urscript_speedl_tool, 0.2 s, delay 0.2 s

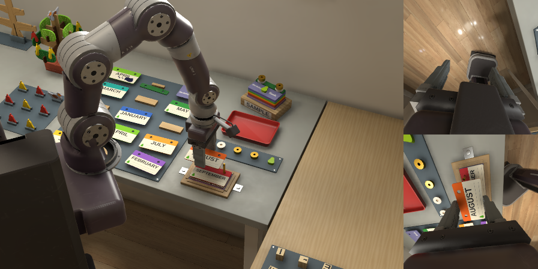R -23 1162 1157, 0 100 2, -42 2 -91, 55. L -814 1135 1230, 0 100 0, 94 0 35, 94. Base. Camera 1235, -2 69 73, 100 3 0

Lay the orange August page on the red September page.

speedl(in_tool([0.011, 0.004, -0.002, 0.00, 0.00, 0.00]), a=5) # right
rq_move(118) # right
speedl(in_tool([0.000, 0.000, 0.000, 0.00, 0.00, 0.00]), a=5) # left
rq_move(0) # left
set_base([0.000, 0.000, 0.00])
